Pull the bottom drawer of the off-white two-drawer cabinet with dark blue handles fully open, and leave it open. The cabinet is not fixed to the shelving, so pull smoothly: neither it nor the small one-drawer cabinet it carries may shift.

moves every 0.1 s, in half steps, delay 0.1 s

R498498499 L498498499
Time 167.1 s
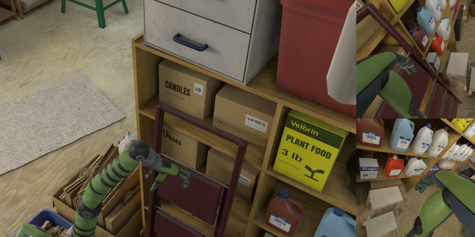C542 R552845396500600500598500520118t515472641i523610644m506610644e463855365 L497827505500600500402500480118t515527641i523390644m506390644e416846495

R498496499 L498496499
R498490499e500492500 L498490499e500492500
R496480499e499480497 L496482499e497480501
R496468499e497468497 L496470499e495468503
R496458499e500460500 L496460499e497460501
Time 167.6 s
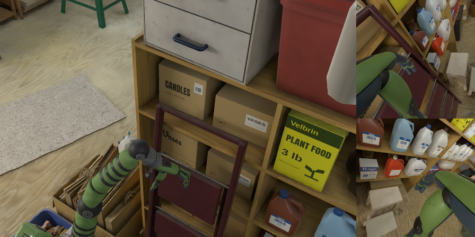C542 R552843396500600500598500520118t515472641i523610644m506610644e464853366 L497825505500600500402500480118t515527641i523390644m506390644e416845495

R498450499e505454504 L498450499e507454498
R497442501e511454512 L497440501e519454494
R498436499e517458520 L497434501e532456492
R498440499e512454514 L498440499e521454494
R498444499e504452506 L498446499e507450498
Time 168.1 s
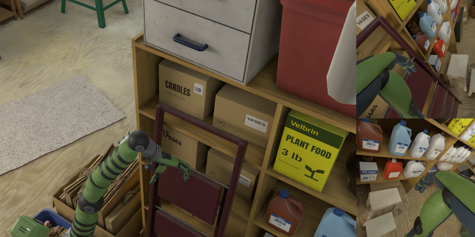C542 R552832396500600500598500520118t515472641i523610644m506610644e465844367 L497813505500600500402500480118t515527641i523390644m506390644e419836494

R496444501e503450503 L496446499e504450499
R496444501e503450503 L496444499e506450500
R498448499e501448498 L498446499e500448500
R498448499e499448497 L498448499e496446501
R496446499e500448500 L496446501e500448500
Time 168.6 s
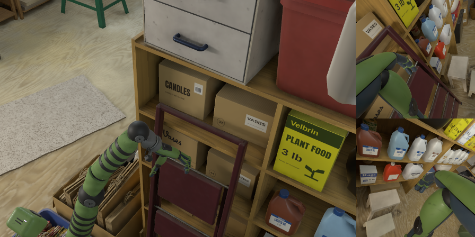C542 R553820396500600500598500520118t515472641i523610644m506610644e466833368 L497801505500600500402500480118t515527641i523390644m506390644e421825494

R496446499e500448500 L496446501e500448500
R498446499e502450501 L497446501e503448499
R498444499e503450503 L498446499e504448499
R496446499e500448500 L496446499e500448500
R498446499e501450503 L496446499e502450501
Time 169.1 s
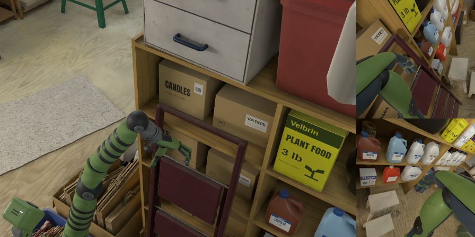C542 R552808396500600500598500520118t515472641i523610644m506610644e466821368 L497789505500600500402500480118t515527641i523390644m506390644e420813494

R498450499e497448497 L496448499e493446502
R497448501e499448497 L496448499e496446501
R496448501e499448497 L498448499e496446501
R496444499e503450503 L496444499e507450498
R496444499e501450503 L498446499e504450499
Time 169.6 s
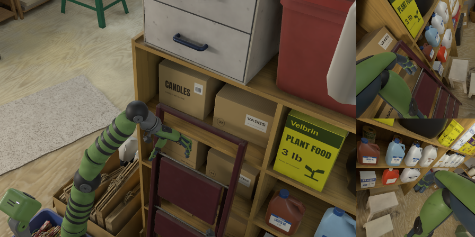C542 R552797396500600500598500520118t515472641i523610644m506610644e465810368 L497778505500600500402500480118t515527641i523390644m506390644e420801494

R498446499e503450503 L498446499e503450499
R496448499e501448498 L498448499e497448501
R496448499e500448500 L496446501e497448501
R496446499e500448500 L496448499e499448502
R497446501e500448500 L496448501e497448501
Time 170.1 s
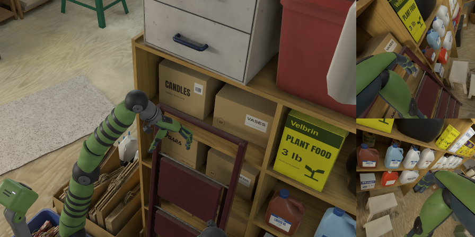C542 R552785396500600500598500520118t515472641i523610644m506610644e466798368 L497767505500600500402500480118t515527641i523390644m506390644e420790494

R497452501e494444492 L496452499e486444504
R498460499e485442480 L496460499e470442507
R496470499e487454483 L496470499e475456506
R496480499e494474492 L496480501e488474505
Re500494500 Le500494500
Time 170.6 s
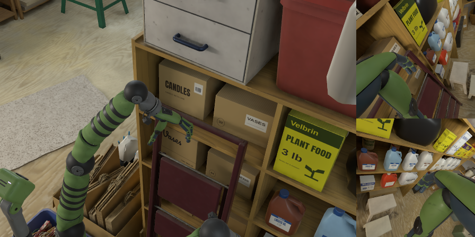C542 R552777396500600500598500520118t515472641i523610644m506610644e464786366 L497758505500600500402500480118t515527641i523390644m506390644e416778495

R498496499
hold
hold
L496490501504498495500t500498501i500502500m500502500
L494482504508496490500t500493502i500508500m500508500
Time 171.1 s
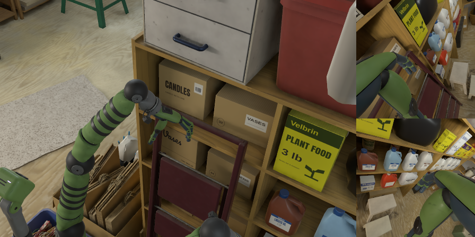C542 R553776396500600500598500520118t515472641i523610644m506610644e463785365 L497757505500600500402500480118t515527641i523390644m506390644e416777495

L492464512513492479500t500489502i500512500m500512500
L490452518518488470500t500489501i500512500m500512500
L491442522522486465500t500492503i500512500m500512500
L491442520523484463500t500490500i500512500m500512500
L493442521524484464500t500491500i500512500m500512500
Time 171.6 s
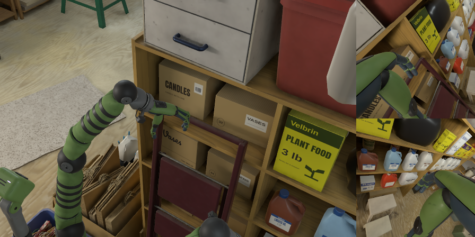C542 R552776396500600500598500520118t515472641i523610644m506610644e463785365 L497748509518598512406520474093t515515645i523407644m506406644e408776497

L493442523524484464500t500490499i500505500m500505500
L493442523524484464500i500505500m500505500
L493444523523484463500m500503500
L493444521524484464500t500494499
L493444521524484464500t500499500i500504500m500503500
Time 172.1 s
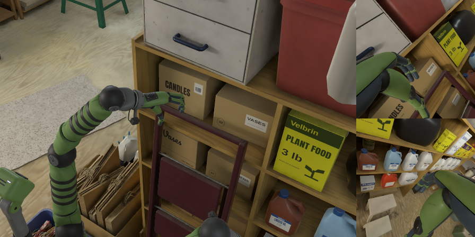C542 R552776396500600500598500520118t515472641i523610644m506610644e464785365 L498735515540586532419550469072t515504644i523417644m506417644e398776503

L493444521524484464500t500491502i499509499m500505499
L495444522524486464500t500498500i500501500m500501500
L495444522524486464500t500499500i500497500m500498500
L495446522524484464500
L495446522523484463500
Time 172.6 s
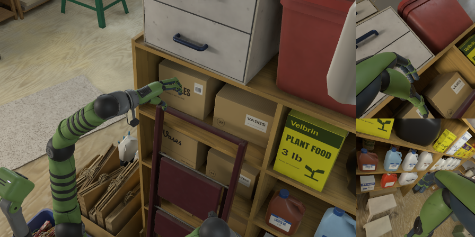C542 R552776396500600500598500520118t515472641i523610644m506610644e464785365 L498722521556565551440575472066t515500645i523419644m506418644e395778512

L497446522524484464500
L497446522524484464500
L497448522524484464500
L499448523523484463500
L498448525523484463500
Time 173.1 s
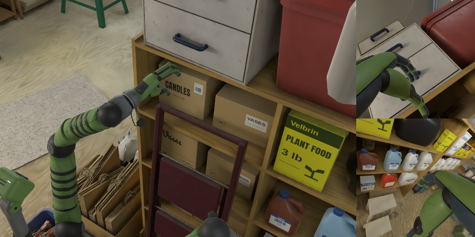C542 R552776396500600500598500520118t515472641i523610644m506610644e463785365 L498709527563537568466592481068t515501645i523418644m506417644e394780518

L499448523524484464500
L499448523524484466500
L500454519523486470500
L499462516517490474500
L499472510513492481500
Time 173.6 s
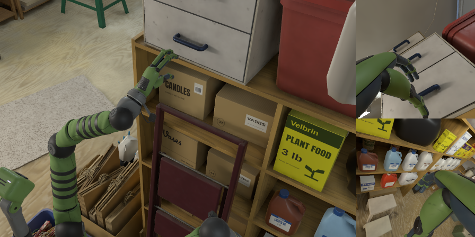C542 R552776396500600500598500520118t515472641i523610644m506610644e463785365 L499697533561509579492600495068t515501645i523418644m506417644e394780518

L497482510509494486500
L497488503
hold
hold
hold
hold
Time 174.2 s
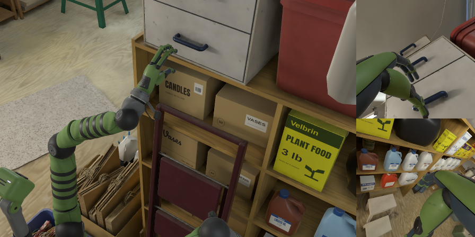C542 R552776396500600500598500520118t515472641i523610644m506610644e463785365 L499693535558500581500600500068t515501645i523418644m506417644e395779516

hold
hold
L494498498
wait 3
L503496516t500498500i500503500m500503500
L512494535t500496500i500505500m500505500
L524492562t500495500
L534490576500498500500t500495501i500505500m500505500
L538490584t500495500i500505500m500505500
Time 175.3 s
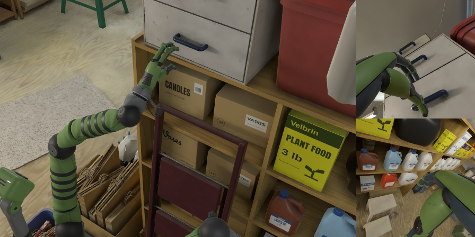C542 R552776396500600500598500520118t515472641i523610644m506610644e463785365 L501693540558500581500600500059t515496645i523422644m506421644e395779516

L539490580t500495500i500505500m500505500e529486444
L534492570t500495500i500505500m500505500
L526494555t499495500i500505500m500505500
L519496538t499495500i500505500m500505500
L513498525t499495500i500505500m500505500
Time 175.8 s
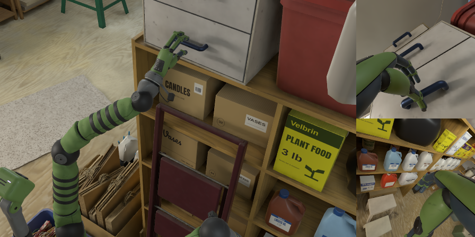C542 R553776396500600500598500520118t515472641i523610644m506610644e463785365 L510691557557500582500600500043t515487646i523429644m506429644e401776505

L506498513t500495500i500505500m500505500
L501498504t500495500i500505500m500505500
Lt500495500i500505500m500505500
Lt500501500i500505500m500505500
Lt500501500i500505500m500505500
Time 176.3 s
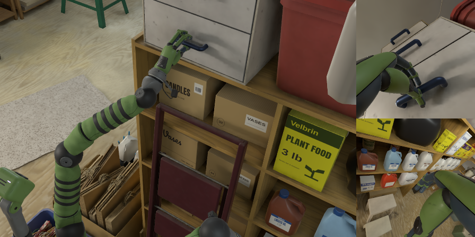C542 R552776396500600500598500520118t515472641i523610644m506610644e463785365 L512691560558500582500600500029t515481647i523437644m506437644e404776503

Li500505500m500505500
Li500505500m500505500
Li500505500m500505500
Li500505500m500505500
Li500505500m500505500
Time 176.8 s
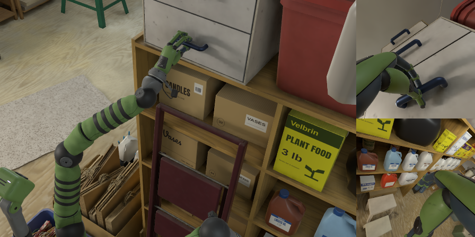C542 R552776396500600500598500520118t515472641i523610644m506610644e463785365 L512691560558500582500600500022t515482647i523445644m506444644e404776503

Li500501500m500505500
Lt500492501i499504498m500502499
L496500499t501476500i498512494m500506496
L494500494t502461497i496520489m500510493
L489498488t503459495i496522488m500511493
L480496477t503459494i495524488m499513493
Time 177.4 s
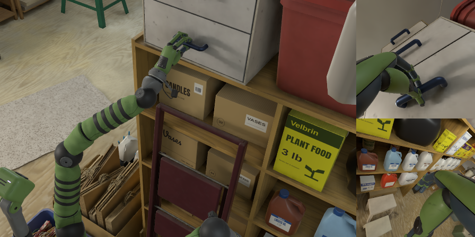C542 R553776396500600500598500520118t515472641i523610644m506610644e463785365 L512691560558500582500600500015t514477647i523448644m506447644e404776503

L470496463
L460496443i492523488
L452496429i488521489
L442496414
L434494405
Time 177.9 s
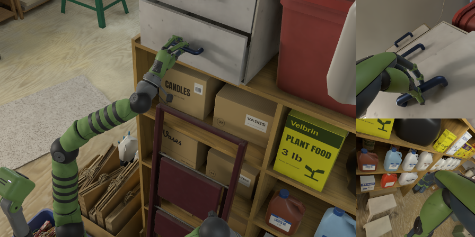C542 R552776396500600500598500520118t515472641i523610644m506610644e463785365 L507692553557500582501600500013t515476647i530448644m506447644e398777510

L425494400t504462495i494524487
L424494397
L423494395
L425494394
L427496394503500499500
